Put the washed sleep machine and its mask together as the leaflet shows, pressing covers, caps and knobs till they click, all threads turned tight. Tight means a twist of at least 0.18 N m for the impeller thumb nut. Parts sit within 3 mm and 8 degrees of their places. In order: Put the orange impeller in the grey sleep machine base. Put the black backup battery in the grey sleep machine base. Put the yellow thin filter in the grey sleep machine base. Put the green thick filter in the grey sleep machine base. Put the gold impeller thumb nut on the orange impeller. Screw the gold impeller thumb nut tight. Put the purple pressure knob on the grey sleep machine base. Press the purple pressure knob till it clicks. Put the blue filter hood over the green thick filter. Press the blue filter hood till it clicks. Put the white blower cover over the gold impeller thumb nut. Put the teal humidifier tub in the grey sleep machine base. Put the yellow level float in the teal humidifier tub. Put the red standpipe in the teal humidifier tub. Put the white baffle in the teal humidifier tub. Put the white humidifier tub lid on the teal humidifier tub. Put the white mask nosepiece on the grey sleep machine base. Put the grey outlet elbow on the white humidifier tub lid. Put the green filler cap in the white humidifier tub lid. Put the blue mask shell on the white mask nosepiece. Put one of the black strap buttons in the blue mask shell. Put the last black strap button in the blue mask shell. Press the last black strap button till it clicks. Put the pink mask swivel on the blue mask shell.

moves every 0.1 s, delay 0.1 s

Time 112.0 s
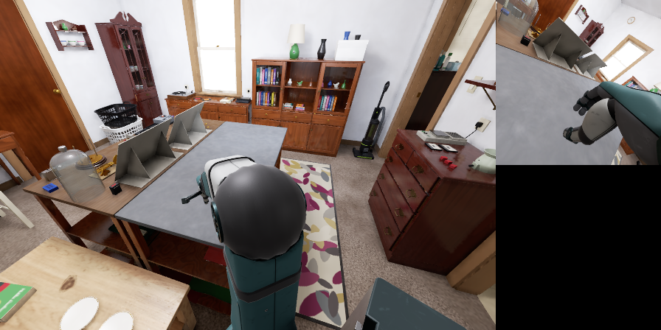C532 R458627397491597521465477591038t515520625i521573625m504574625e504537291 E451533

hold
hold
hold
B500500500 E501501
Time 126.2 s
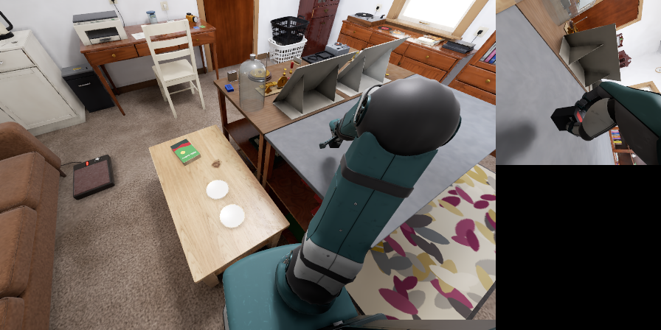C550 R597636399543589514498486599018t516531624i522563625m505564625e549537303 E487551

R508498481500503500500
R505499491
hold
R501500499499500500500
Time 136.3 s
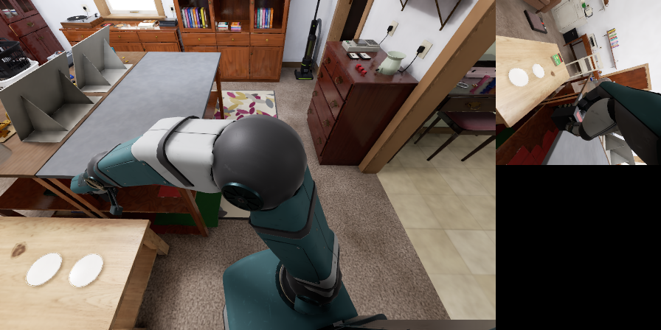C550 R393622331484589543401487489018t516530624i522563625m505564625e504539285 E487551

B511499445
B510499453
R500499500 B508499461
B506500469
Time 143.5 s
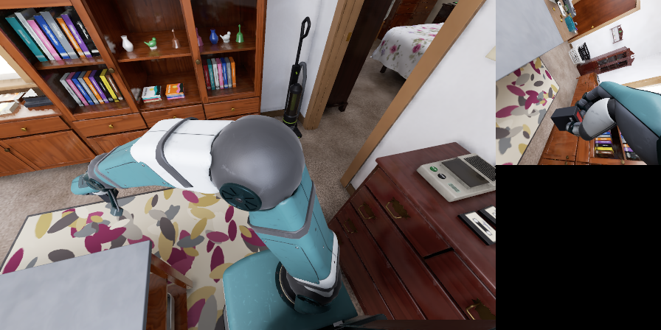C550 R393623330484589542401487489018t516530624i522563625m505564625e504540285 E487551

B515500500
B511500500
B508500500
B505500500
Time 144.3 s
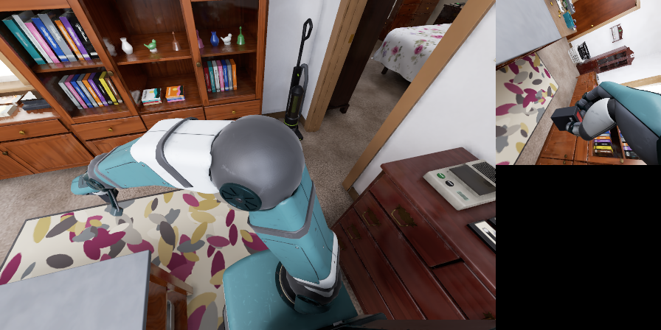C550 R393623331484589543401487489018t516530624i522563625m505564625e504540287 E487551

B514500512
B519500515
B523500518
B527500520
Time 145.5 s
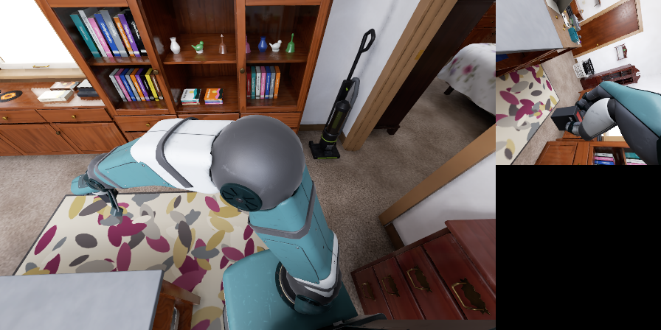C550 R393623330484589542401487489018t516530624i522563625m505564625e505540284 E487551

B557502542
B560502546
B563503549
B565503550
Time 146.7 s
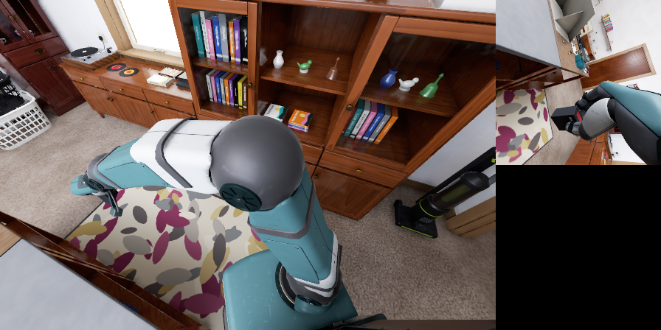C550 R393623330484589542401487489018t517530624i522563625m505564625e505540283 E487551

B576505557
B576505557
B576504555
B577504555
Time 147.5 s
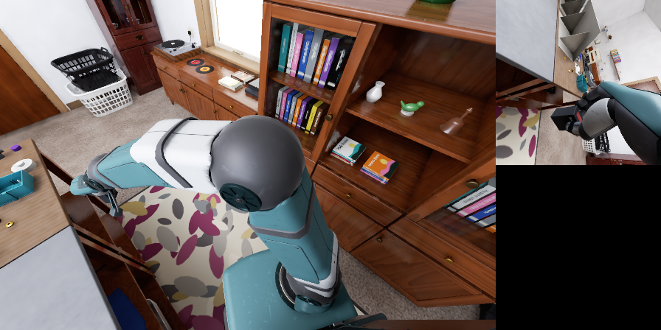C550 R393623330484589542401487489018t517530624i522563625m505564625e505540283 E487551

B571504553
B570504552
B568504549
B566503548
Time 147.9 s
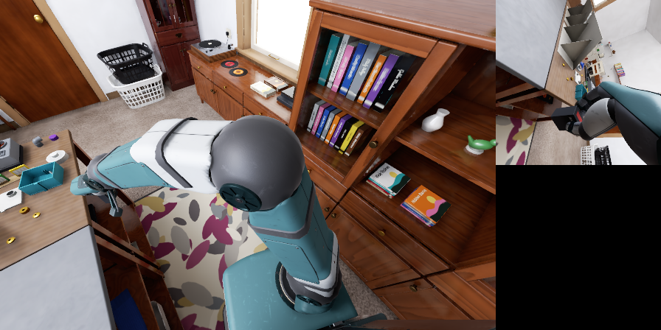C550 R393623330484589542401487489018t517530624i522563625m505564625e505540284 E487551

B563503546
B560503545
B558503542
B556503539
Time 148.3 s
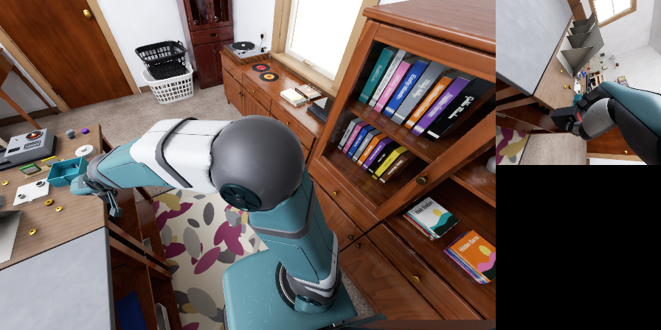C550 R393623330484589542401487489018t517530624i522563625m505564625e505540284 E487551

B553502537
B550502535
B546502533
B543502530
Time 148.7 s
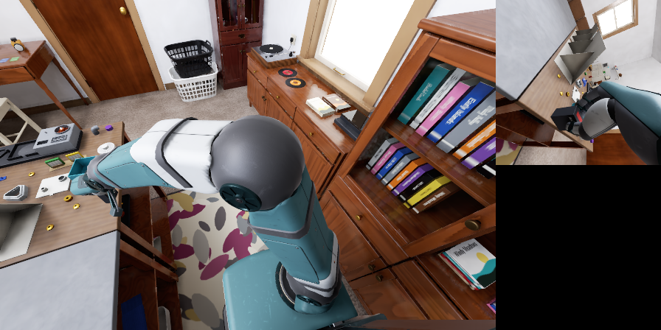C550 R393623330484589542401487489018t517530624i522563625m505564625e505540284 E487551

B540501526
B536501523
R501500501 B532501522
B528501519
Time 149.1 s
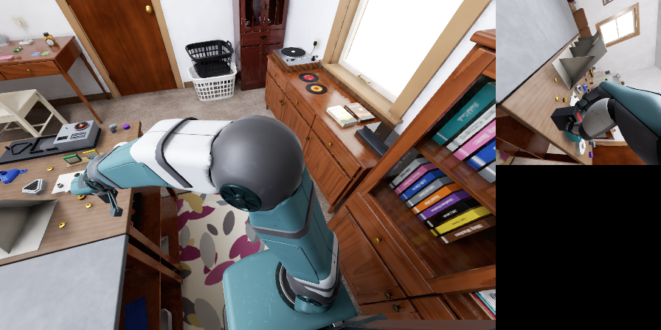C550 R393623330484589542401487489018t517530624i522563625m505564625e504540285 E487551

B525500515
B521500512
R500501500 B517500511
B513500509
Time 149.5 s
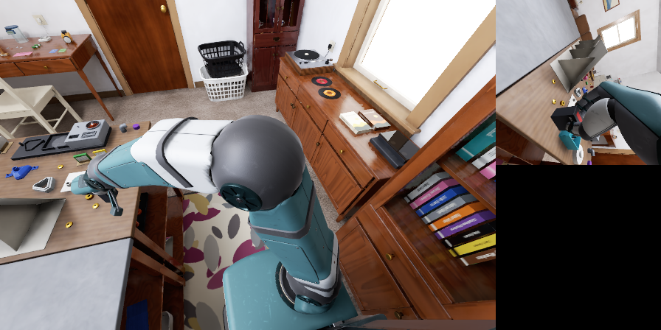C550 R393623330484589542401487489018t517530624i522563625m505564625e504540285 E487551

B508500506
B504500504
B502500503
B504500503
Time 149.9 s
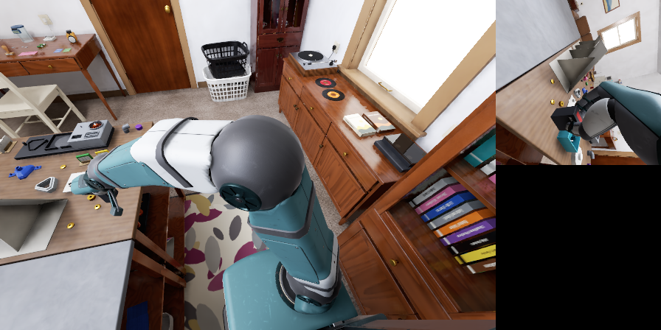C550 R393623330484589542401487489018t517530624i522563625m505564625e504540287 E487551

B508500502
B512500501
B516500499
B520500498
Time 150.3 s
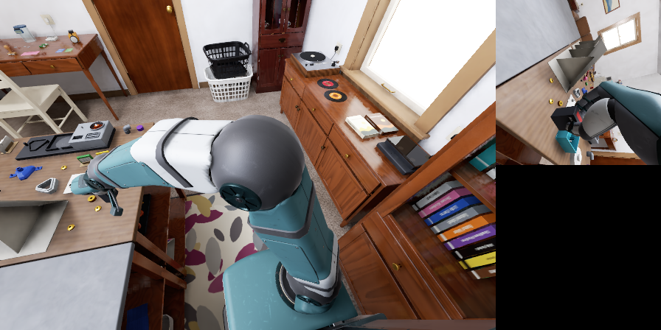C550 R393623330484589543401487489018t517530624i522563625m505564625e504540286 E487551

B524500498
B528500498
B532500497
B536500497
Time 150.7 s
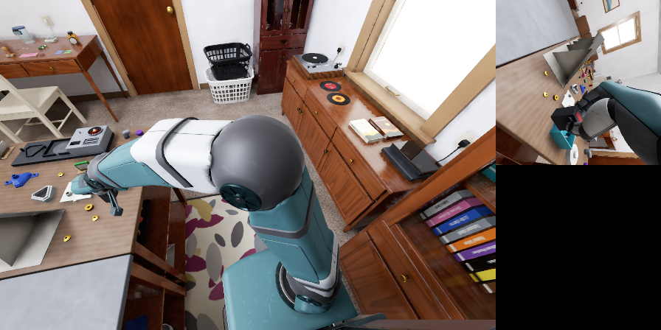C550 R393623330484589543401487489018t517530624i522563625m505564625e504540285 E487551

B540500497
B543500498
B547500498
B550500498
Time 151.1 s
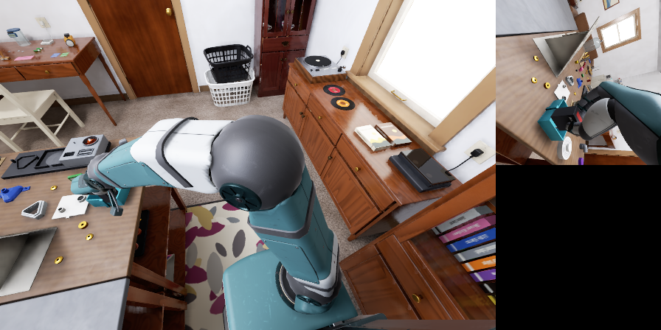C550 R393623330484589543401487489018t517530624i522563625m505564625e504540284 E487551

B553499498
B556499498
B559500500
B561500500
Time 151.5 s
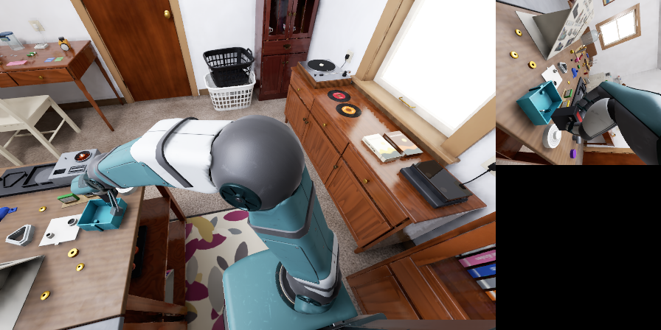C550 R393623330484589543401487489018t517530624i522563625m505564625e504540283 E487551

B563499499
B566499499
B568500501
B570500501
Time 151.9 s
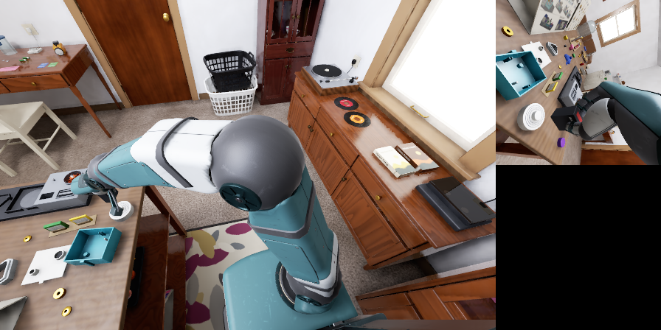C550 R393623330484589542401487489018t517530624i522563625m505564625e504540283 E487551

B571500500
B573500500
B574500500
B575500499
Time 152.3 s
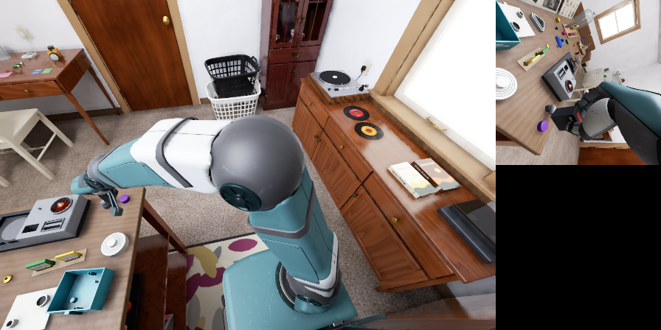C550 R393623330484589543401487489018t517530624i522563625m505564625e504540283 E487551

B575500499
B576500499
B577500500
B577500500
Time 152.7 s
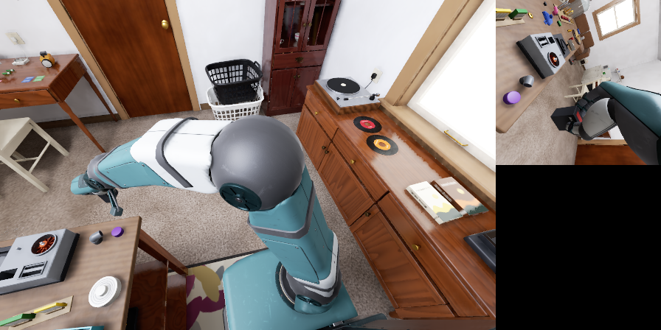C550 R393623330484589543401487489018t517530624i522563625m505564625e505540282 E487551

B576500500
B575500499
B575500499
Rt502528489i498481493 B574500499
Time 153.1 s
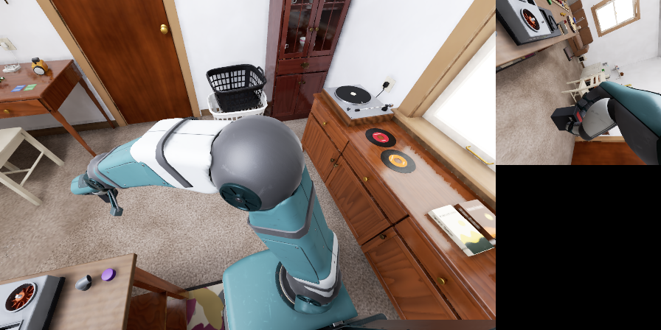C550 R393623330484589542401487489018t517530624i522563625m505564625e504540283 E487551

B573500500
B572500500
B571499499
B567500500
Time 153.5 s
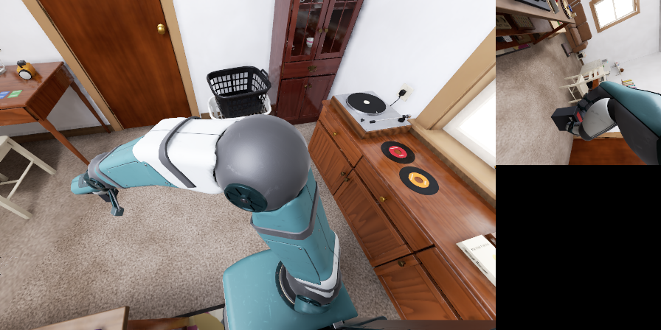C551 R394623328484589542401487489018t516530624i520563625m505564625e507539277 E487551

B566500501
B564500500
B562500499
B559500500
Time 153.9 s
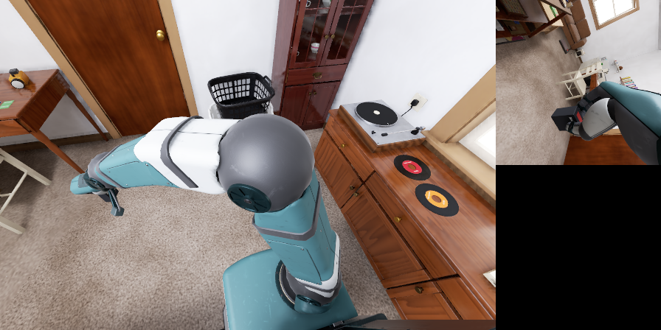C551 R395622328484589542401487489018t516530624i520563625m505564625e507538278 E487551

B556500499
B553500500
B550500500
B548500500
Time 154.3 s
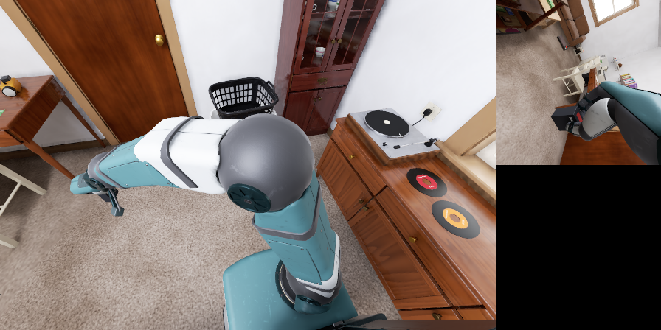C551 R395622328484589542401487489018t516530624i520563625m505564625e507538278 E487551

B545500500
B541500500
B537500499
B533500499
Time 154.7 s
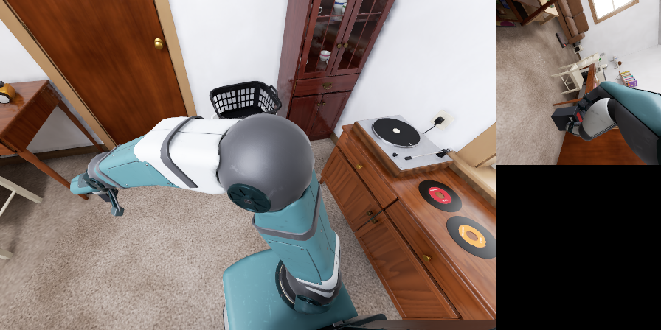C551 R395622328484589542401487489018t516530624i520563625m505564625e507538279 E487551

B529500500
B524500500
Rt501528489i500482493 B520500500
B518500500
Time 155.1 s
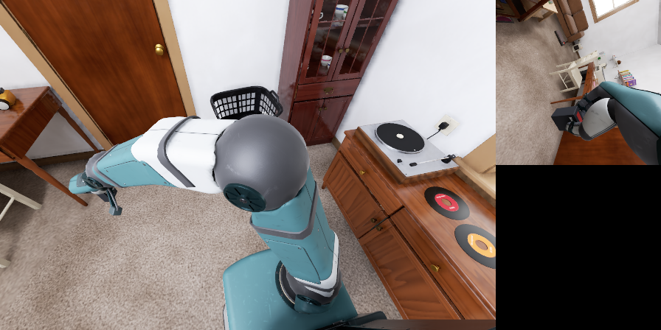C550 R393621330484589543401487489018t516530624i520563625m505564625e505538285 E487551

B514500500
B509500500
B504500500
B502500502
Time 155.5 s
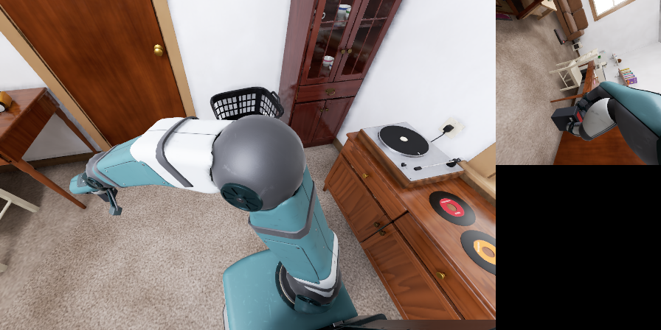C550 R393622330484589542401487489018t515530624i521563625m505564625e504539286 E487551

B503500506
B507500512
B510500518
B514500524
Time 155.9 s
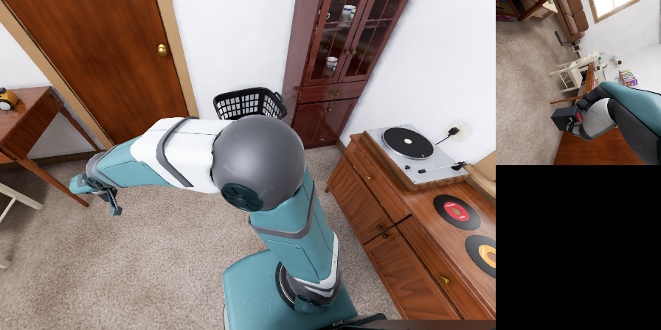C550 R393622330484589542401487489018t515530624i521563625m505564625e504539286 E487551

B517500530
R500500500 B520500536
B523501541
R500499499 B527501547
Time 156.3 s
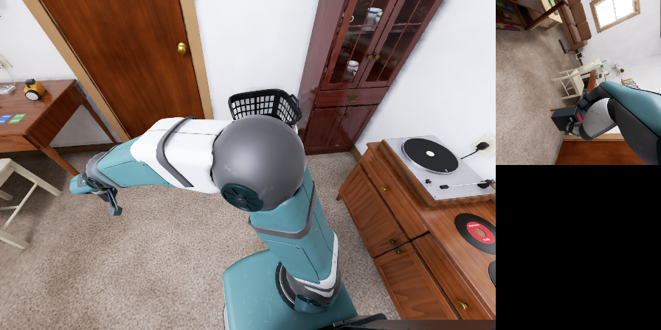C550 R393622330484589542401487489018t515530624i521563625m505564625e505539286 E487551

B530501551
R500500500 B533501556
B535502561
B538502566
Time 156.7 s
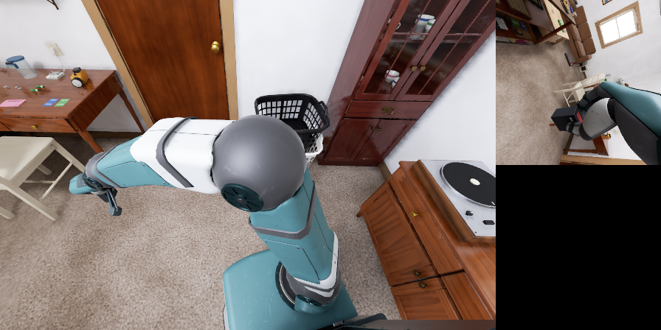C550 R393622330484589542401487489018t515530624i521563625m505564625e505539285 E487551

B540502568
R500499500 B542503572
B544503576
B545503577
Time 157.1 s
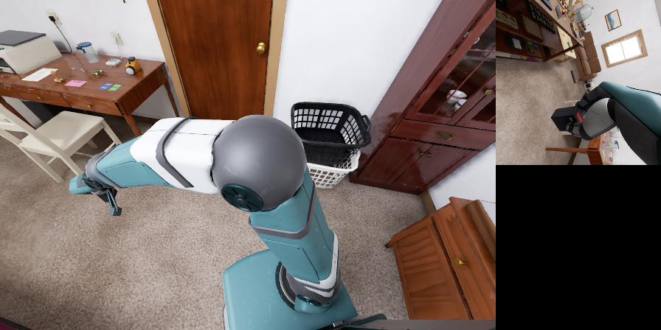C550 R393622330484589542401487489018t515530624i521563625m505564625e505539285 E487551

R500500500 B547503580
B548504583
B549504584
B550504584
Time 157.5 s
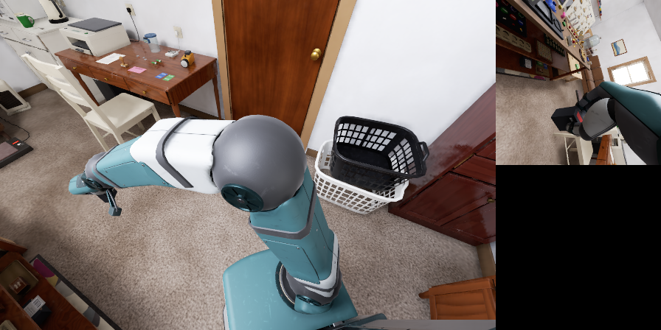C550 R393622330484589542401487489018t515530624i521563625m505564625e505539285 E487551

B550504584
B550504586
B550504585
B549504584
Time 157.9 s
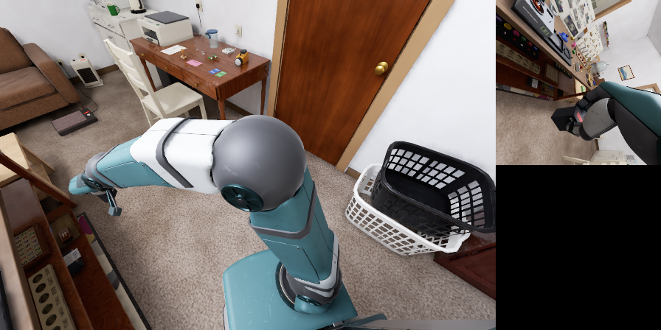C550 R393622330484589542401487489018t515530624i521563625m505564625e505539285 E487551

B549504584
B548504582
B547504580
B546504577
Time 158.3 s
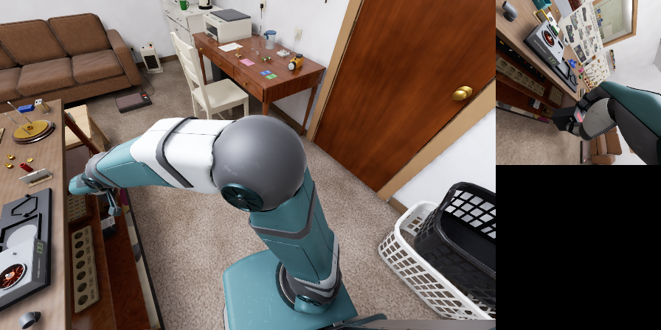C550 R393622330484589542401487489018t515530624i521563625m505564625e505539285 E487551

B544504574
B542504571
B540503567
B538503562
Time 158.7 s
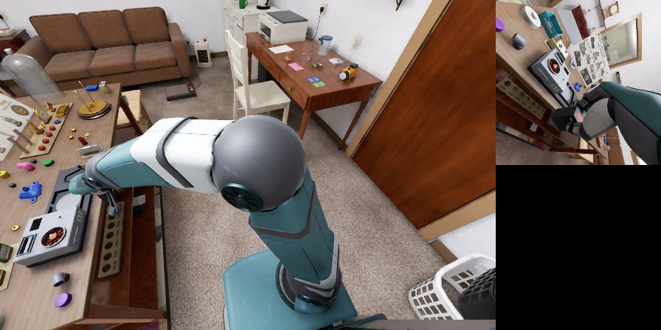C550 R393622330484589542401487489018t515530624i521563625m505564625e505539285 E487551

B535503559
B533503555
R500500500t503528489 B530502549
B527502544
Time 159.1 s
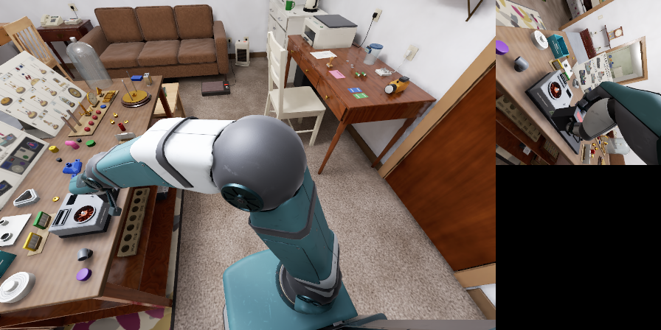C550 R393622330484589542401487489018t515530624i521563625m505564625e505539285 E487551

B524502540
B521502534
R501499500 B517501527
B513501522
